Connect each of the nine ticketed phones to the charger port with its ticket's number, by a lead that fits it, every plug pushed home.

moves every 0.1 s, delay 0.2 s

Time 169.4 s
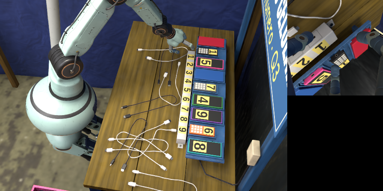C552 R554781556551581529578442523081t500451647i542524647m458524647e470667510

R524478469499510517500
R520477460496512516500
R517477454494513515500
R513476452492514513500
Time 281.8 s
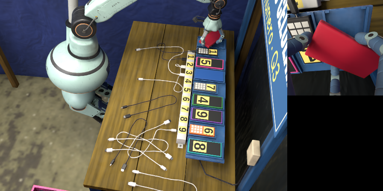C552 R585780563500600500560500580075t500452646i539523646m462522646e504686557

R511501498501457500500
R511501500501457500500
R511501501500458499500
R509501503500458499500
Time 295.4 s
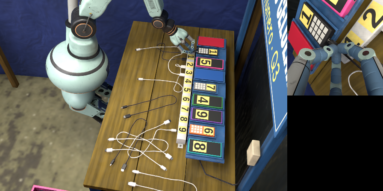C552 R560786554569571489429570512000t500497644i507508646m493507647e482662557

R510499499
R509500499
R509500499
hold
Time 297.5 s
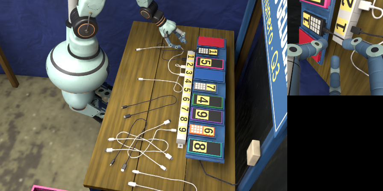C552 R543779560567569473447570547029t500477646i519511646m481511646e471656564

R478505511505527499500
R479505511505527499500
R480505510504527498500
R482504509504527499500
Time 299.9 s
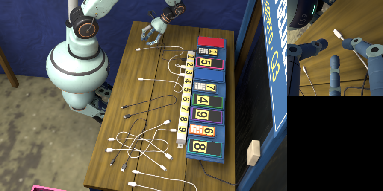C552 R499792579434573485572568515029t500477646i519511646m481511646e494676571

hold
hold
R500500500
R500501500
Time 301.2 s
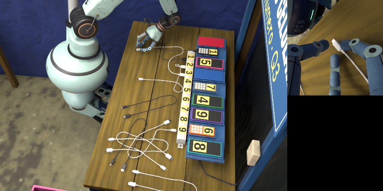C552 R491803577431571484569571516024t500479647i517509646m483510646e498681573

hold
hold
R500502500t500506499i496498500m504498500
R500503500
Rt500506500
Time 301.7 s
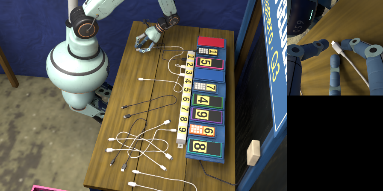C552 R491803577431571484569571516023t500480647i517509646m483509646e498682573

R500502500t500504500i496499500m504499500
Rt500504500m504499500
Rt500504500i496499501m504499501
R499501500t500502499i497500499m503500499
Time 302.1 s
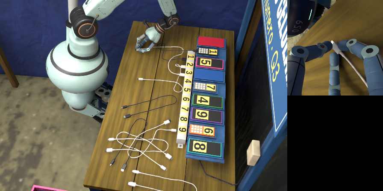C552 R491804577431571484569571516011t500488646i513506646m487505646e498682573

Rt500504497i493498496m507498496
Rt500504497
hold
hold
Rm507499497
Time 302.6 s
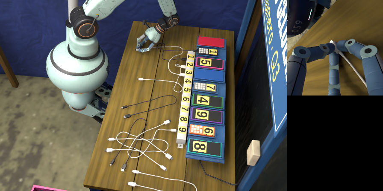C552 R490804577431571484569571516006t500492644i512504645m488504646e498682573

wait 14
R500493500500499500500i492498496m508498496
R501485500500497500500t500502499i491498495m509498495
R502481500500492500500
R502478501500487500500i491498496m509498496
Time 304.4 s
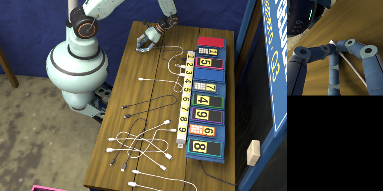C552 R490802577431571483569571517005t500493643i512504645m488504645e496680573

R505475502500481500500
R509473502500476500500
R515477502500474501500
R520482501500473501500
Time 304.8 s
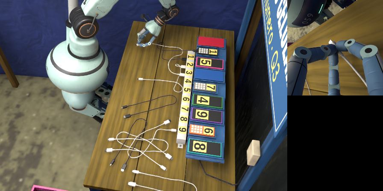C552 R492792577437571468563570533004t500494643i512504645m488503645e489673576

R523488501500473500500
R523494502500473500500
R523497502500473500500
R523499501500473500500
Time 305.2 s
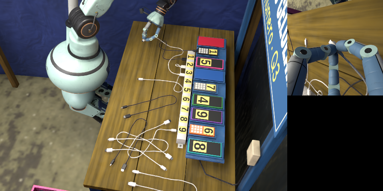C552 R502785577455571446545570555004t500494643i512503645m488503645e486672581

R522499500500473500500
R521498500500472500500
R521498501500473500500
R521499501500473500500
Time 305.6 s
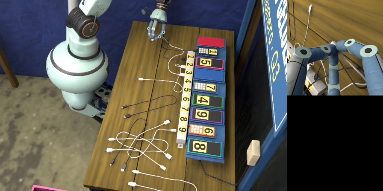C552 R512784577480571433519570568004t500494643i512503645m488503645e483671585

R521499500500473500500
R521498499500472500500
R521498499500473500500
R521499499500473500500
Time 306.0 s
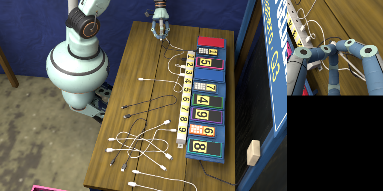C552 R523783577508571430489571570004t500494643i512503645m488503645e480669585

R522499499500472499500
R523498499500473499500
R523498499500473500500
R524498499500473500500
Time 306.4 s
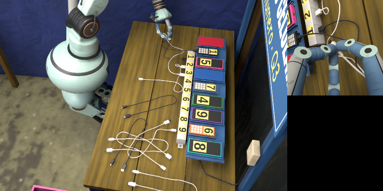C552 R533783576536571439462571559004t500494643i512503645m488503645e477665582

R525498499501473500500
R527499498501473500500
R527501497500474500500
R527503497500475500500
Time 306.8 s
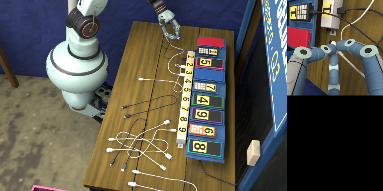C552 R545782576557571458441571539004t500494643i512503645m488503645e476662575

R526505497501478499500
R524507496501482499500
R520508497500487500500
R515508497500493500500
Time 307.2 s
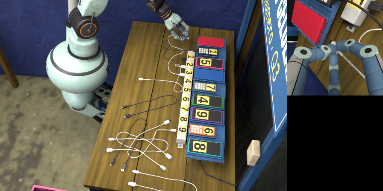C552 R557784575569571483431571514004t500494643i512503645m488503645e479662569

R509504498
hold
R500500500
hold
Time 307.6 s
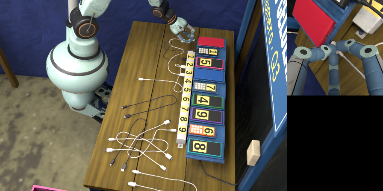C552 R562786575569571487430571510004t500494643i512503645m488503645e482664568

R500500500500499500500
hold
hold
R503500499501501500500
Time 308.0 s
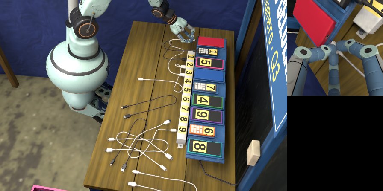C552 R562786575569571487430571509004t500494643i512503645m488503645e482664568

R506501498503502499500
R506501498503501499500
R505500499502501500500
R504500500
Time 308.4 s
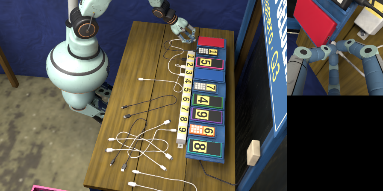C552 R563786574570571488431571512004t500494643i512503645m488503645e483665567

R503500500501500500500
R504500499
R504500499
hold
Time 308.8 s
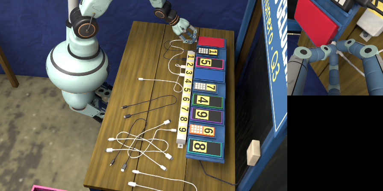C552 R565786574570571489430570514004t500494643i512503645m488503645e484665567

R501500500
hold
hold
R502500500i490498496m510498496
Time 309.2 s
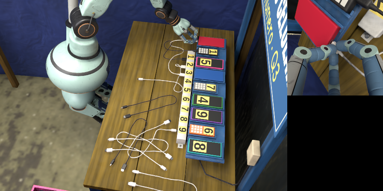C552 R566786574570571489430570514004t500494643i512503645m488503645e484665567

R502500499t500501499m510497495
R502500499i490498495m511497495
R503500499
hold
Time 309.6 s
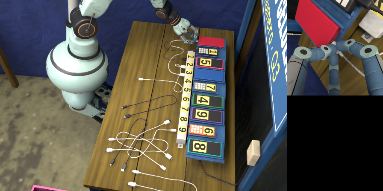C552 R566786574570571489430570514004t500495642i512503645m488503645e484665566

Rt500501500
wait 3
R502500500
R503500500
R503501499
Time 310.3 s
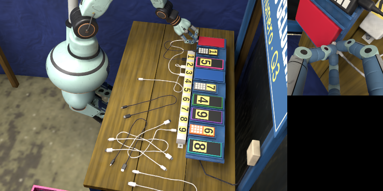C552 R566786573570571489430570514004t500495643i512503644m488503645e484665566

hold
hold
hold
hold
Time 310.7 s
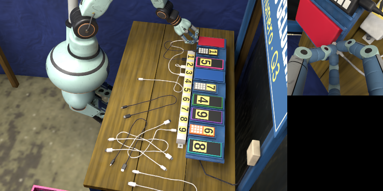C552 R567786573570571489430570514004t500495643i512504644m488504645e484666566

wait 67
R501500500i490497496m510497495
R500500501t500497501i493499498m507499497
Rt500491503i499503501m501502500
R500499500t500487504i504505502m496505502
R498498500t500489503i504506502m495506502
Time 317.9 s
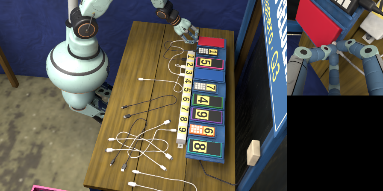C552 R567786573570571489430570514009t500490645i513505646m488505645e484666566

R495496500t500492501i506506501m493506501
R491490498t500494500i506504500
R486486493499499501500t500496500i504502500
R481487481497498504500
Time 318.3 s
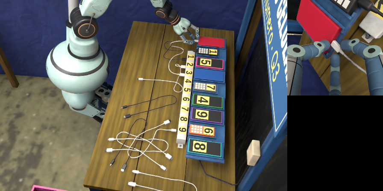C552 R565784573570571489431571514026t500480646i518511647m482511647e482663566

R479489470496497507500
R479494460496497509500
R480498453495497511500
R481501450496496512500
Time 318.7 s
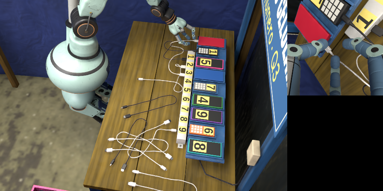C552 R555779561564576488424565508029t500477647i520512647m480512647e473656559

R481503450497496513500
R481504449498495512500
R481505449499494512500
R480505448501494511500
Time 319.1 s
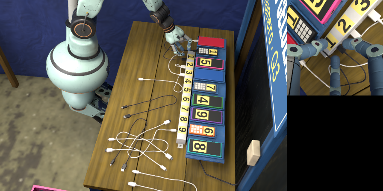C552 R547780540550586489413550500029t500477647i520512647m480512647e469653551

R481505448503494509500
R481506448505492506500
R481506449505492505500
R481505449506492503500
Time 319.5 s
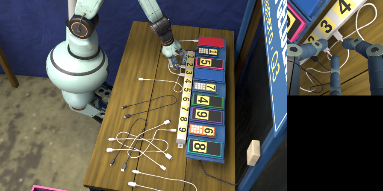C552 R538782517539592498408539492030t500477647i520512647m480512647e468654541

R481504449507491500500
R480505448507491498500
R480505449507492496500
R481505449506493493500
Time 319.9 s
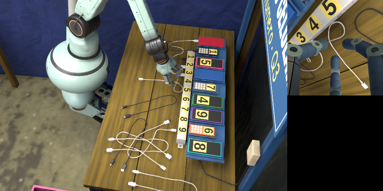C552 R527784493538591514410540483030t500477647i520512647m480512647e470657526

R481505449505493490500
R480505449504493489500
R480505449503494487500
R481506450501494487500
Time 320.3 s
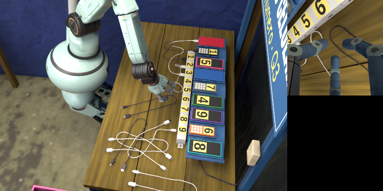C552 R520786473547585524418552478030t500477647i520512647m480512647e468665507

R483507453500495487500
R486509459499496489500
R490511466498497491500
R498514478499497494500
